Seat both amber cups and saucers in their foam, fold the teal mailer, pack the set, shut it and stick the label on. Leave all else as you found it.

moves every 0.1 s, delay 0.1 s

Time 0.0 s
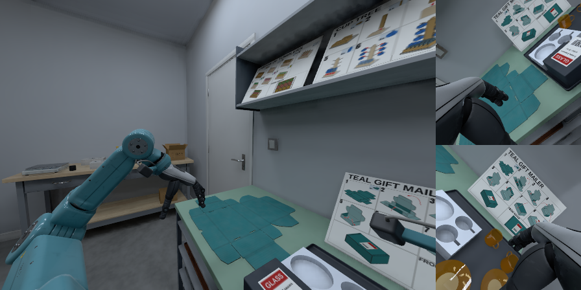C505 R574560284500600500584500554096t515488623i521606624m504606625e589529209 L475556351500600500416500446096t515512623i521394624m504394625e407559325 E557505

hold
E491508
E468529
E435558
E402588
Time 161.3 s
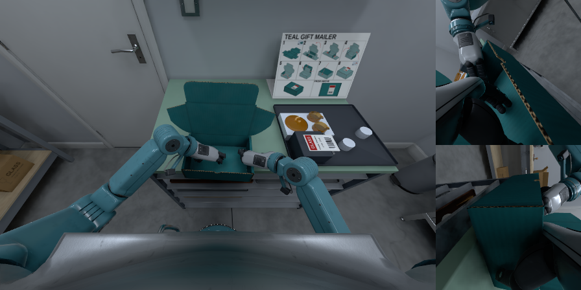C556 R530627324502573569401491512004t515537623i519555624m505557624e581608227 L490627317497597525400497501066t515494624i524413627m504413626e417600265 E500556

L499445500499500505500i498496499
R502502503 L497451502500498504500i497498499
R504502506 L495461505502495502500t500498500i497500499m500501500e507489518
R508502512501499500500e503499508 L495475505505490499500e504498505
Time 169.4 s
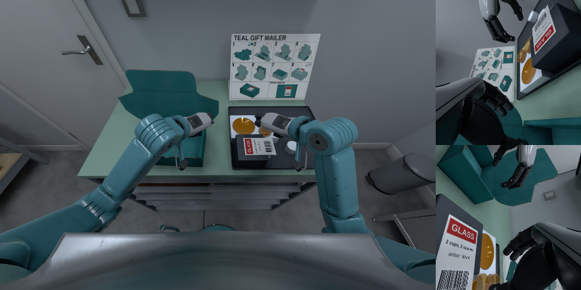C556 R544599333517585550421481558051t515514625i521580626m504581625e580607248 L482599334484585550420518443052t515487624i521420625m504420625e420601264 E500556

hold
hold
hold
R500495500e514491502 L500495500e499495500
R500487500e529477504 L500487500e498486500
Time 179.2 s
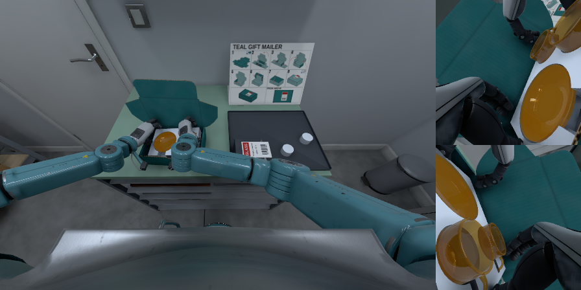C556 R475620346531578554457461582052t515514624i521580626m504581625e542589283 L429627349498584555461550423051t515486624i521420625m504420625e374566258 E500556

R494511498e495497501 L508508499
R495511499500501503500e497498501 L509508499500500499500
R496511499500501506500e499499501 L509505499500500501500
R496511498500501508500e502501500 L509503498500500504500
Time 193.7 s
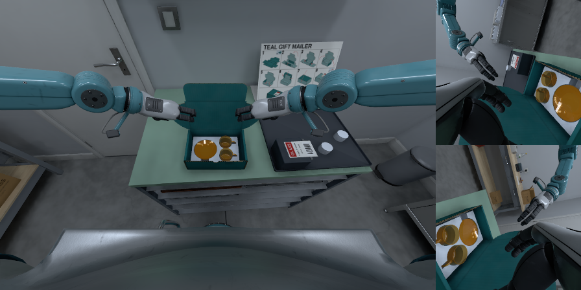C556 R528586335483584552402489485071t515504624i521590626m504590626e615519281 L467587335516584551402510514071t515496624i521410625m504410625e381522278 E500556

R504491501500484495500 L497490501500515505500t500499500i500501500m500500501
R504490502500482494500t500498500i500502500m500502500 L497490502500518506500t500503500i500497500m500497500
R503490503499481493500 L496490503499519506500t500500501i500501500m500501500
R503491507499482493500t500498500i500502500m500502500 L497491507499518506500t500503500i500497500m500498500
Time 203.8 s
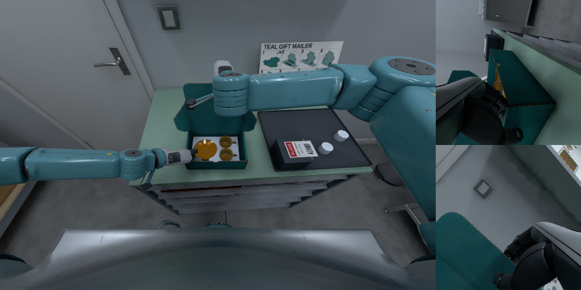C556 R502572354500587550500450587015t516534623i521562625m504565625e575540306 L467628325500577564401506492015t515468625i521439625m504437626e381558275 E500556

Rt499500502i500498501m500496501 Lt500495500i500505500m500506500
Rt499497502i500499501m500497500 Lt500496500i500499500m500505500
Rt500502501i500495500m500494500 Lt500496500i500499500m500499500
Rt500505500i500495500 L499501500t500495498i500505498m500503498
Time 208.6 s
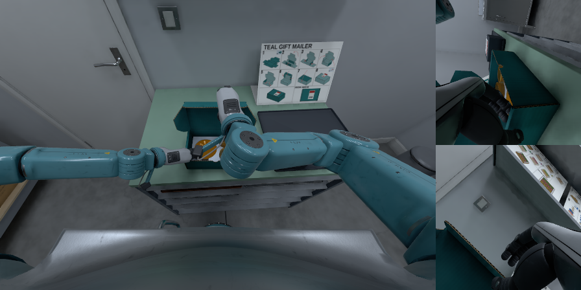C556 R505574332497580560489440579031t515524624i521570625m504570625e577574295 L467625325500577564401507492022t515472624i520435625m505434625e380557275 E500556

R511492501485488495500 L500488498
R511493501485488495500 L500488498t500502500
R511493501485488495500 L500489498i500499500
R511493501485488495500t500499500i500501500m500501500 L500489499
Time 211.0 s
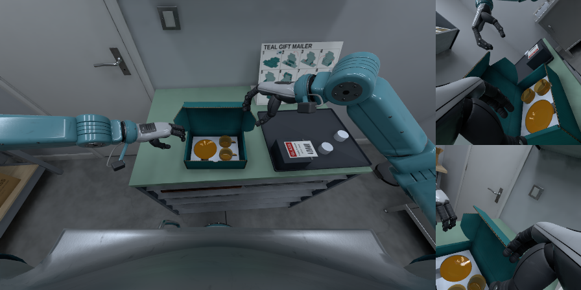C556 R527578328462593496449483584046t515517624i521577625m504577626e611572274 L460604323528594520416534458044t515483624i521424625m504423626e374530272 E500556

R511511498497499509500t500497500i500502500m500502500 L493492503487493489500e506477505
R511511498497499509500i500502500m500502500 L493492503486494489500t500502500i500497500m500498500e501490500
R511511498496500509500t500498500i500502500m500502500 L493493502486494489500t500502500m500498500e497498495
R511511498496500509500t500498500i500502500m500502500 L492493501485493489500i500498500e496500494
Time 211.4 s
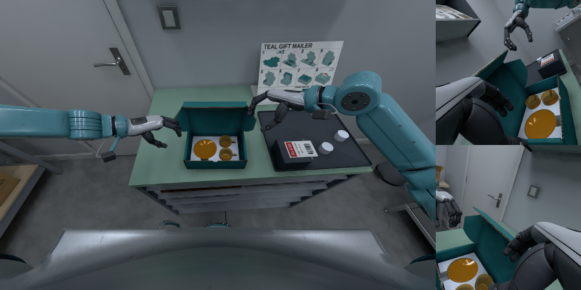C556 R531582327450586492451480585051t515514624i521579625m504580626e615574265 L458600324542591506426537444049t515485624i521421625m504421626e375525272 E500556

R511512497497499510500t500498500i500502500m500502500 L492493501485493489500t500502500i500498500m500498500e496501494
R512511498497499510500t500498500i500502500m500502500 L493493502486494489500t500502500i500498500m500498500e496503495
R511511498497499509500t500498500i500502500m500502500 L494494502486494489500t500503500i500497500m500498500e496505495
R511511499497499509500t500498500i500502500m500502500 L494494503486494489500m500498500
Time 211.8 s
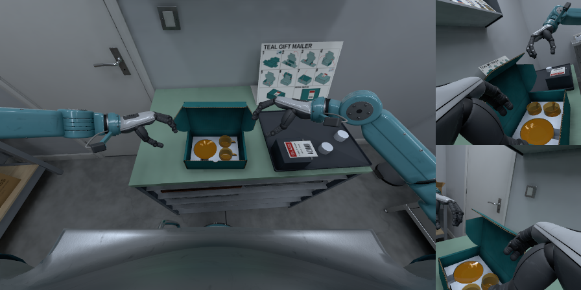C556 R535587326439578487452477585055t515512625i521582625m504582626e618576257 L455597324556583492438535430054t515488625i521419625m504419626e374526269 E500556

R510511499496499509500t500498500i500502500m500502500 L493495504486493489500t500503500i500498500m500497500
R510510500496499509500t500498500i500502500m500502500e499503494 L494495505487493489500i500498500e497507497
R509509502497499509500t500498500i500502500m500502500e495508493 L494496505487494489500t500502500i500498500m500497500e497511497
R509510507497499509500e492511497 L493497509488494490500t500502500e499510499
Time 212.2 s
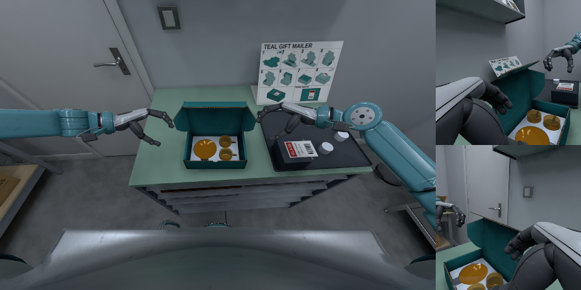C556 R539591326429568482454475585059t515510625i521584625m504584625e618579253 L453595326569570483451529418059t515490625i521416625m504416626e373529268 E500556

R511510523 L490498524492496493500m500499500e505510509
R513510540 L488500541e512511521
R509508549 L491503550e517514527
R500506548500500500500 L500504549e520519529
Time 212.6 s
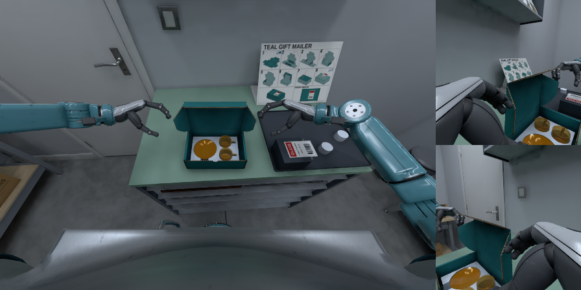C556 R544595340426564481455474585061t515509625i521585625m504585625e611582262 L449595340574564480455526415061t515492625i521415625m504415626e377534276 E500556

R480503537 L520503538
R465501525 L535501525
R473500513 L529500512
R489500504 L511500504
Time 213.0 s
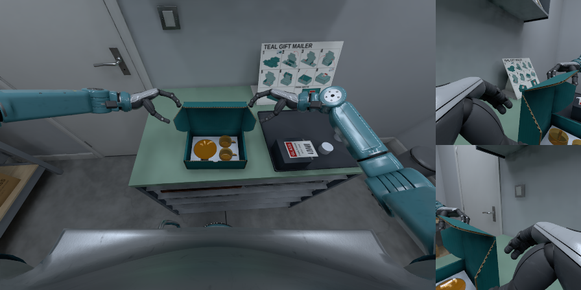C557 R534595352426564480455474585061t515509625i521585625m504585625e601583274 L459595352574564480455525415061t515492625i521415625m504415626e385537286 E500556

hold
hold
R484501494501501501500t500497500i500503500m500502500 L517501493501498500500t500502500i500497500m500498500
R470502487503502501500t500498500i500502500m500501500 L533502486503497499500t500501500i500498500m500499500
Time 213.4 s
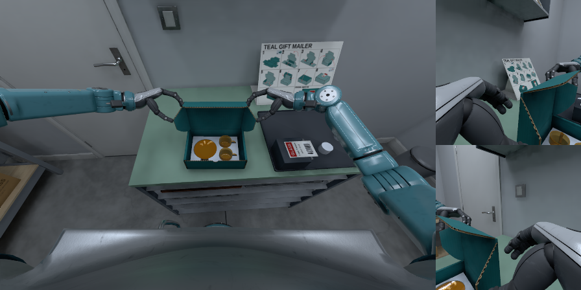C556 R531595351426564481456473586062t515509625i521585625m504585625e600584273 L462595351574564482456526414062t515492625i521415625m504415626e385538285 E500556

R471504480509501501500i500501500 L531503479509499499500
R483505478515499501500t501500500 L518505478515501499500i500501500
R493507478518498501500t501505500i500497500m500498500 L507507478518502499500t501496500i499503500m500502500
R499508480518498501500t501509500i500494500m500497500 L501508479519502499500t501491500i499506500m500503500
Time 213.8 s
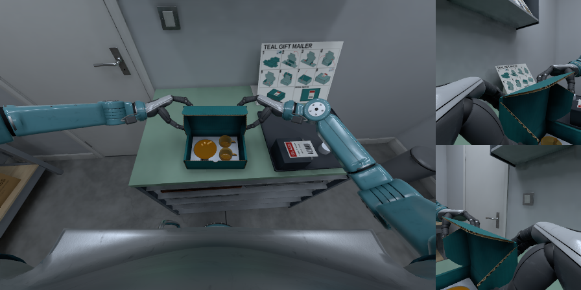C556 R523598343425566493455458579063t514508624i521586625m504586625e600590265 L471597343575566493456542421063t514492624i521414625m504414626e381547280 E500556

R501510481518499501500t501500500i500499500m501500500 L500510480519502499500t501487499i500509500m500504499
R500511481518498501500 L500512481518501499500t501491499i500507500
R499513482518498502500m500501500 L500513483518501499500i500507500m500504500
R500514484518498501500t500501500i500499500m500499500 L499514484518502499500t500498500i500505500
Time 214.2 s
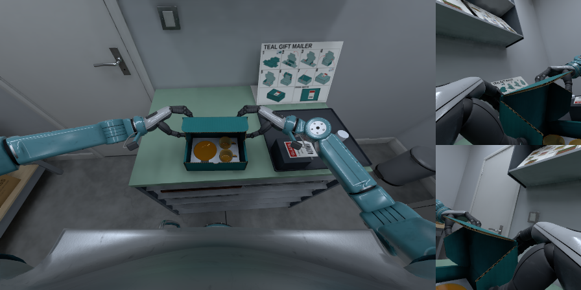C556 R523602336424564509455438564062t515509624i521585625m505585625e599596253 L470601336576565510455562436050t515483624i521418625m504418625e377559270 E500556

R500514486519498500500t500507500i500496500m500497500 L499514485519502499500t500501500i500501500m500500501
R500513487519497500500t501510500i500494500m500496500 L500514487518503500500m500499500
R499514488518497500500t501511499i500493500m500497499 L500515488518504501500t500502501i500499500m500497500
R499515490518496499500i500493499m500497499 L501515489518504501500t500500501i500501500m500499499
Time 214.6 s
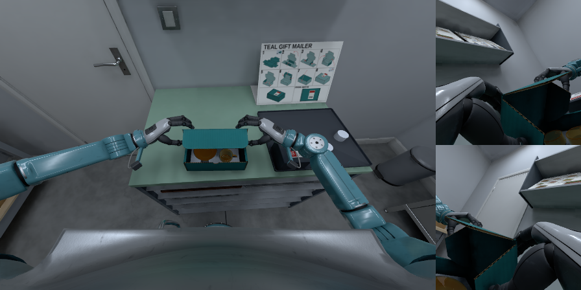C556 R523607331423560523453423543052t515515624i521583625m504582625e593602244 L470607331576561523453576456052t515485624i521417625m504418625e378568263 E500556

R500516490518496498500t500506499i500492499m500497499 L500516490518504501500
R500515492517496498500t500505500m500496500 L500515491517504501500t500499500i500501500m500502500
R500510495510497499500t500505500i500493500 L501510495m500501500
R500504498504499500500m500497500 L501504499503501500500t500499499
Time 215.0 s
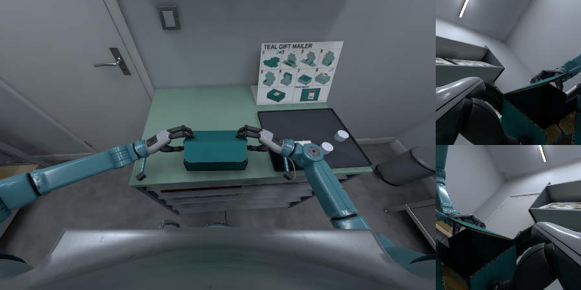C556 R523612328423555532450416523045t515519624i521580625m504578625e587605241 L470612327577555533450583476052t515485625i521418625m504419625e380573261 E500556

Rt500503500
Rt500501500i500496500
R501499500498500500500t499500500i500497500 L499498500499500500500t500499500i500499500m500499500
R506491500492502500500t500501500i500499500 L495490500493498499500
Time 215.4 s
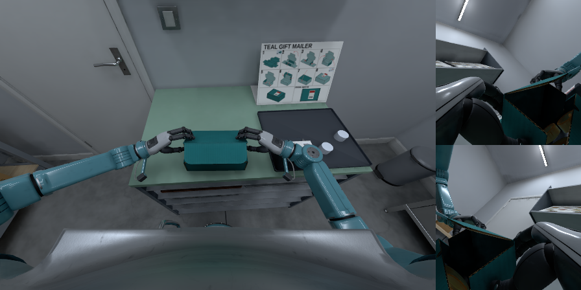C556 R523612328423555532450416523044t515519624i521580625m504576625e587605241 L470612327577555532450583476052t515486624i521418625m504419625e380573261 E500556

R512481500487503500500t501500500i500501500m500501500 L488481501487497499500
R520474498490503501500t501499500m500502500e528486498 L479479503487498500500t500502500i500501500
R525472498495501501500t500498500i500502500m500503500e526486498 L473483506490499501500t500503500i500501500
R518475499t500497500i500503500m500504500e518489500 L479491510489500504500
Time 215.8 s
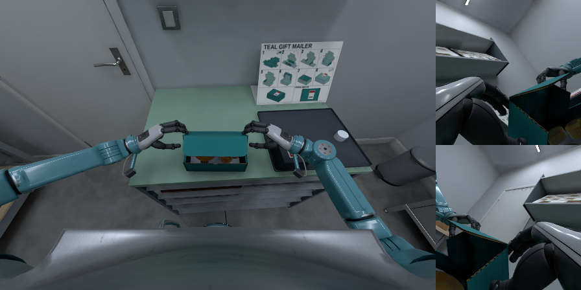C556 R531603327423558527452420536046t515518624i521581625m504578625e597600240 L462605329576560525451578462053t515486624i521417625m504418625e374564260 E500556

R507478499t500494500i500503500m500504500 L488499512485500506500
R501479499 L494503515483500507500
R500479499t500496500i500500499 L496505516482500507500t500501500
R499479498t500497500i500499500m500501501 L497506517482500507500
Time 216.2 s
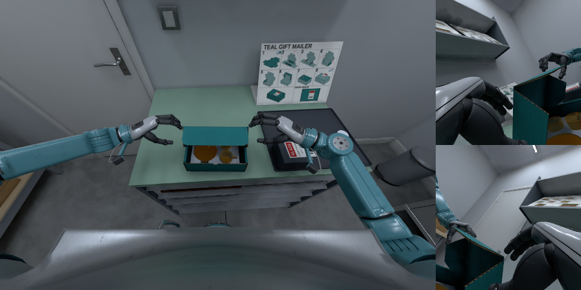C556 R533594327423558527452420536055t515513624i521584625m504582625e602598241 L458606334570571510444562445054t515487624i521418625m504418625e374556266 E500556

R499479498 L497506516482500507500i500501500
R499479498 L497506516482500507500
R499479498 L496506517482499507500
R499479499 L496507517482499507500
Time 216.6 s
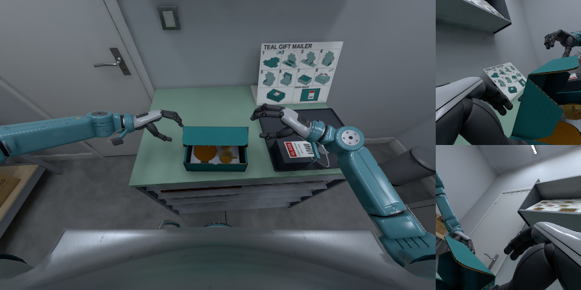C556 R532585326423558527452420536056t515511624i521583625m504582625e605595242 L457609340562578490439540431055t515488624i521418625m504418625e379549276 E500556

R499479499 L497507516482500507500
R498481499 L498507515482500507500
R496482499500501500500 L499507514483500507500m500501501
R492486501498503497500 L501506512487500506500
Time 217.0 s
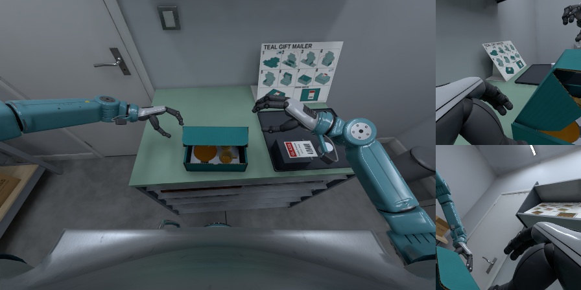C556 R531577325424559527452420536056t515511624i521583625m504582626e608592245 L455612346555578470436515424055t515488624i521418625m504418625e388544287 E500556

R489489502495505494500 L502506509491500504500t501500500
R487493503492507492500 L502505507495500502500
R485495503491509490500 L502504505
R483497504490510489500 L502504504
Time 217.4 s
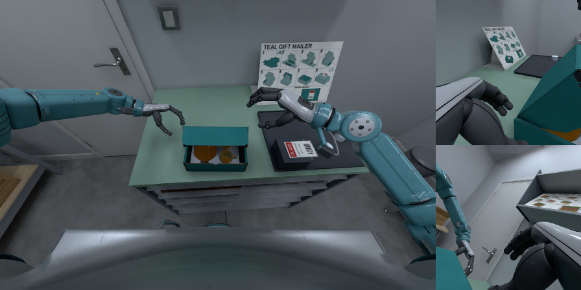C556 R526574327434570527447431549056t515511624i521583625m504582626e615583252 L456614349552577463436506423054t515488624i521418625m504419626e393544292 E500556

R481498505489511489500t500499500m500501500 L502504503
R481499507489511489500 L502504503
R481499508489511488500 L503504504
R481499507489511488500 L504504503
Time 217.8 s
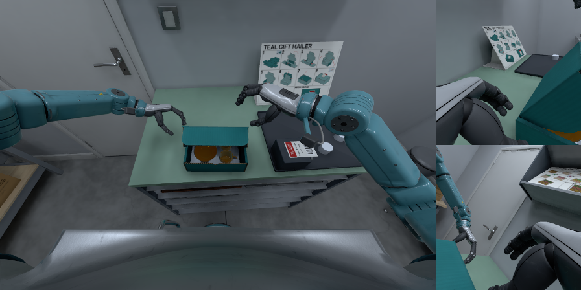C556 R519574329451584524446449566057t515511624i521583625m504583625e607584266 L457616350552577463436506423054t515488624i521418625m504419626e395545293 E500556

R481499507489512488500i500501500 L504504503
R480500507490511488500 L503504502
R480500507490511488500 L503504502
R480500506489511488500 L503504503
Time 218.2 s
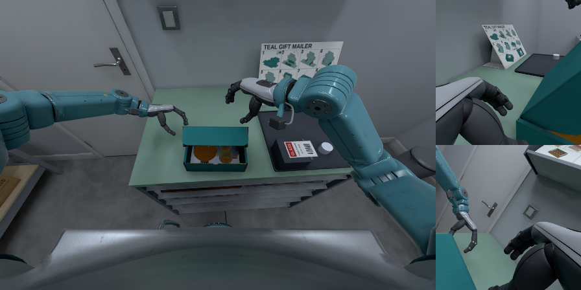C556 R511575332469594517451469581058t515511624i521583625m504583625e592581283 L458617351552577463436506423054t515488624i521418625m504419626e397547294 E500556

R481500506489510488500t500499500m500501500 L504504503
R480501507490510488500 L504504502
R480501507490510488500 L504504501
R480501506489511488500 L503504501
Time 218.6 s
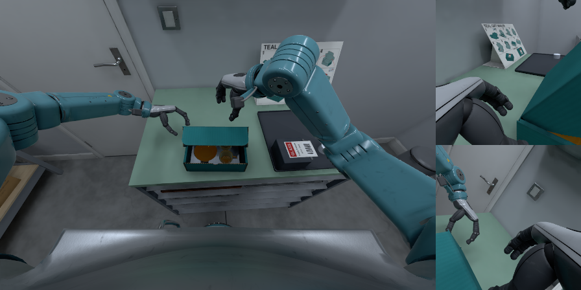C556 R504575334488599505461491591059t515510624i521584625m504584625e576573296 L460619352552577463436506423054t515488624i521418625m504419626e399548295 E500556

R479502506490510489500i500501500e468470522 L504504502
R472505505492508491500e473467519 L506508502
R465508505495505494500e472468515 L509513502
R456511503497502497500e471472511 L511518501
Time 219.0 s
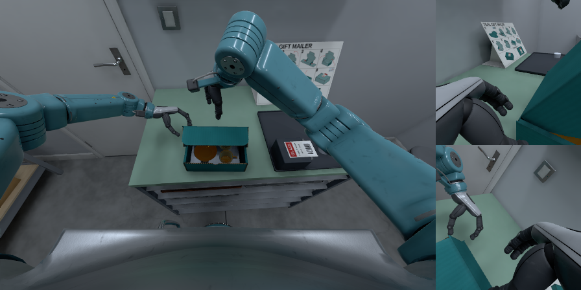C556 R492577336501600493472507596059t515510624i521584625m504584625e562561303 L462622353552577463436506423054t515488624i521418625m504419626e402551296 E500556

R455513501499501499500e472475508 L511519500
R470510500e482485504 L507513499
R488504500e494495501 L503505499
hold
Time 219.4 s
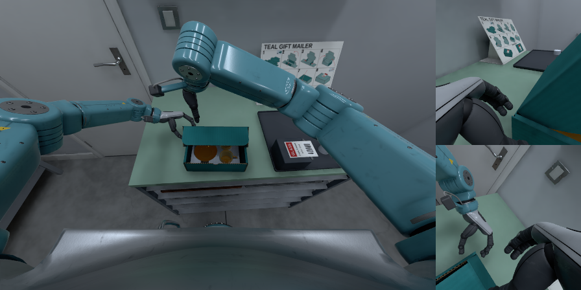C556 R480581336503600492473509596060t515510624i521584625m504584625e554553306 L466628352552577463436506424054t515488624i521418625m504419626e405555297 E500556

hold
R500508493e505500500 L501503499
R500515486500501500500e508500500 L502506498
R501519482e507505499 L504508497500501501500
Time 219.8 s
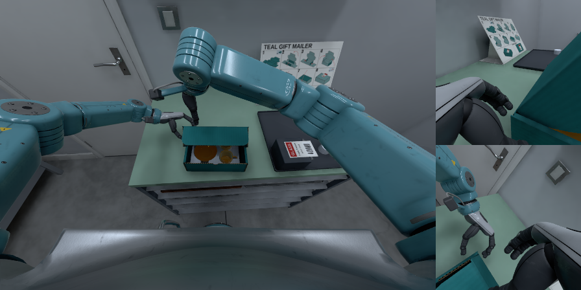C556 R480584334503600492473508596060t515510624i521584625m504584625e556554306 L466629352552577463436506423054t515488624i521418625m504419626e405556297 E500556

R501519483500501501500 L504507496
R500521485 L503506496500501500500
R500521486500501500500 L502503496
R500519487505501501500 L502501496
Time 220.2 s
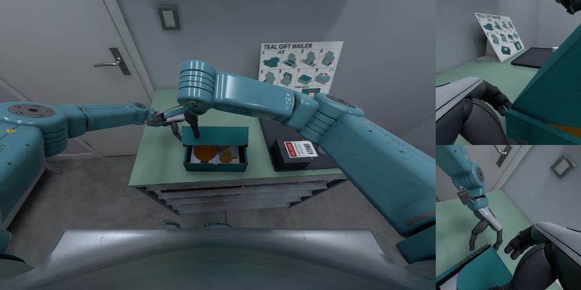C556 R480592327502600493475507596059t515510624i521584625m504584625e557559304 L467631350551577462435506424054t515488624i521418625m504419626e406557297 E500556

R500518488510500502500
R501516489514500503500 L501500499
R501514489516500504500
R501513490517500505500t500499500
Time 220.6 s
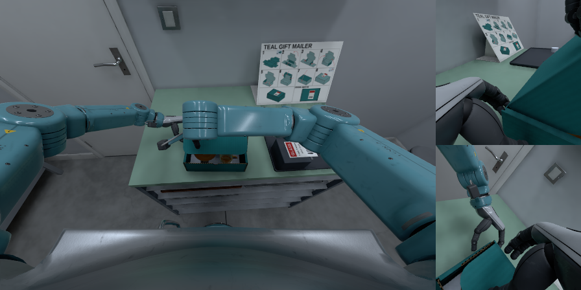C556 R480599323497599511475488596060t515510624i521584625m504584625e560564302 L468631350551577462435506424054t515488624i521418625m504419626e405557297 E500556

R501513492517500505500
R501513494517500504500
R501513495517500504500
R501515499515500504500
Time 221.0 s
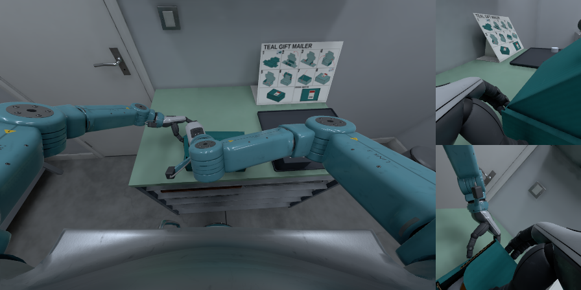C556 R480604321491593535476464590061t515509624i521584625m504584625e562570300 L468631350551577462435506424054t515488624i521418625m504419626e405557297 E500556

R501516504511500503500t501500500
R501514511504500501500
R501511514497500499500t501501500
R500506511496500499500
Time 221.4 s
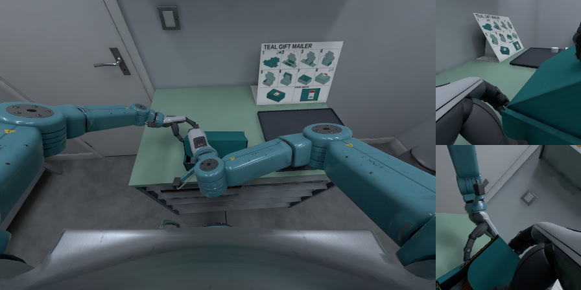C556 R480609324489590541477457587061t516508624i521584625m504584625e563573298 L468631350551577462435506424054t515488624i521418625m504419626e405557297 E500556

R500502505
hold
Rt499502501 Li500501500
R500501501
R500506499t499503500
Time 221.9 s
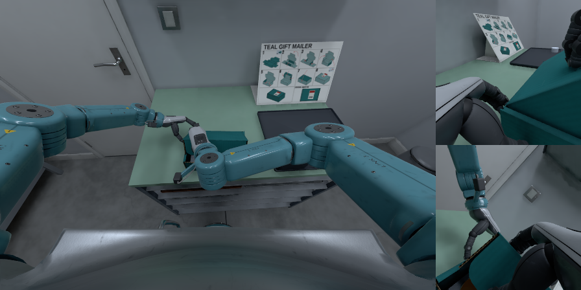C556 R480609325489591540477458588061t516508625i521585625m504584625e564572298 L468631350551577462435506424054t515488624i521418625m504419626e405557297 E500556

R500512496t499501500i500499500m500499500
R500514495t499506500i500495500m500498500
R500515494501500500500 Li500502500
R500514494500500499500
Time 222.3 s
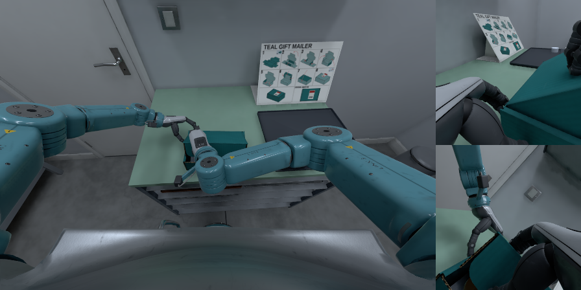C556 R480613323489591541477458588061t516509625i521585625m504583625e564575297 L468631350551577462435506424054t515488624i521418625m504419626e405557297 E500556

R501513494497500498500
R501510495490500497500 Li501502500
R500508497484500496500t500504499e498495503 L499499501
R500507498481500495500e497493504 L496495503
